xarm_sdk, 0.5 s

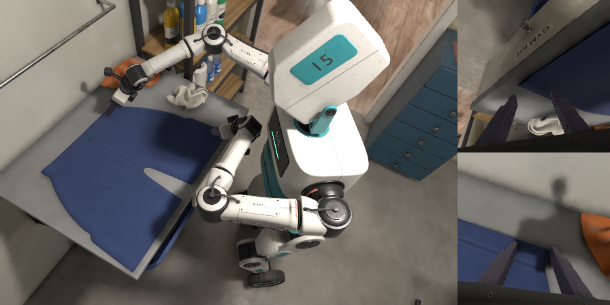R 702 -384 194, 49 -20 -85, -37 -93 0, 65. L 262 -246 213, 22 -58 -79, 93 37 0, 65. Base. Camera 436 504 1201, -16 -53 -83, -99 11 12
right.set_servo_cartesian([701.7, -383.7, 193.7, -179.9, -32.1, -21.9])
right.set_gripper_position(432)
left.set_servo_cartesian([262.0, -246.1, 213.4, -179.7, 38.1, 111.6])
left.set_gripper_position(432)
base.move(0.0, 0.0, 0.0)

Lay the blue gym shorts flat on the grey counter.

right.set_servo_cartesian([701.5, -383.7, 186.0, -180.0, -32.1, -21.8])
left.set_servo_cartesian([261.9, -246.0, 213.4, -179.7, 38.1, 111.6])
base.move(-0.2, 0.0, 0.0)
